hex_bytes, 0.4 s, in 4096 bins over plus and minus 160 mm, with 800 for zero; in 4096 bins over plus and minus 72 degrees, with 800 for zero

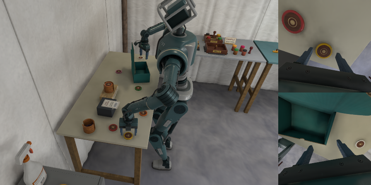R 67 856 1629, 0 100 -1, -57 1 82, 78. L -40 981 822, 0 100 2, 100 0 0, 76. Base. Camera 1011, 2 62 79, 100 -3 0

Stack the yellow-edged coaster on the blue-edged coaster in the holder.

8008008008008008004A77F47DF8A8800800800801800800800
